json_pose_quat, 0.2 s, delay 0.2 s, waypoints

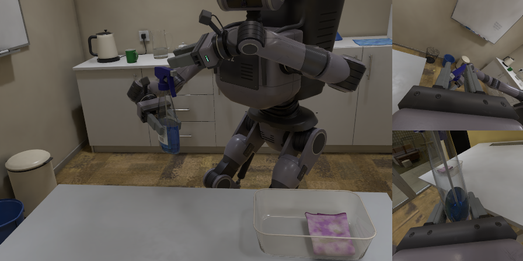R 568 164 140, 5 95 -32, 100 -5 1, 50. L 562 228 350, 47 -85 -25, -79 -53 32, 34. Camera 1066 1029 532, -52 -76 -38, -81 59 -7
{"right": {"position": [0.568, 0.164, 0.140], "rotation": [0.399, -0.588, -0.560, -0.426], "gripper": 0.050}, "left": {"position": [0.562, 0.228, 0.350], "rotation": [0.395, 0.739, -0.282, 0.468], "gripper": 0.034}}

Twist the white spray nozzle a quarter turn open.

{"right": {"position": [0.569, 0.164, 0.141], "rotation": [0.400, -0.587, -0.560, -0.426], "gripper": 0.045}, "left": {"position": [0.570, 0.252, 0.326], "rotation": [0.455, 0.644, -0.381, 0.483]}}
